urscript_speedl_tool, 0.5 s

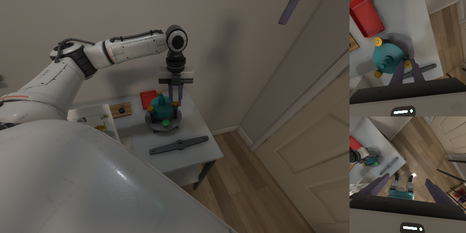R 237 29 206, 0 100 0, 82 0 -57, 128. L 4 364 412, 0 100 0, 100 0 2, 25. Base. Head 35 48. Camera 1364, 0 74 67, 100 0 0

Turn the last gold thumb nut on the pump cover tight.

speedl(in_tool([0.000, 0.000, 0.000, 0.00, 0.00, 0.00]), a=5) # right
rq_move(0) # right
speedl(in_tool([0.000, 0.000, 0.000, 0.00, 0.00, 2.25]), a=5) # left
rq_move(228) # left
set_base([0.000, 0.000, 0.000])
set_head([0.00, 0.00])
